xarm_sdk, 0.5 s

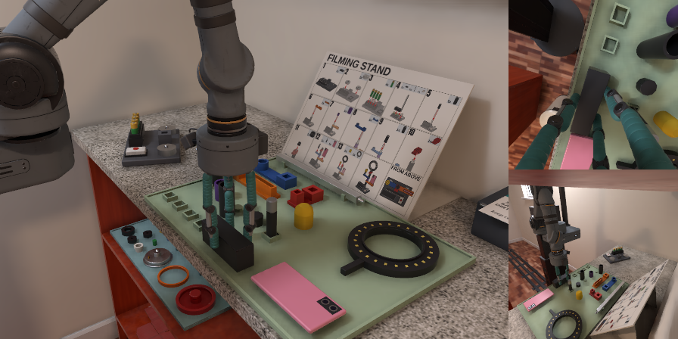R 363 -210 928, 0 0 -100, 50 86 0, 50. Camera -2 -810 1386, 52 74 -43, 82 -57 -1
arm.set_servo_cartesian([362.9, -209.9, 927.5, 179.8, 0.0, 149.8])
arm.set_gripper_position(335)

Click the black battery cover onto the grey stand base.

arm.set_servo_cartesian([363.0, -210.1, 959.0, 179.8, 0.0, 149.8])
arm.set_gripper_position(285)
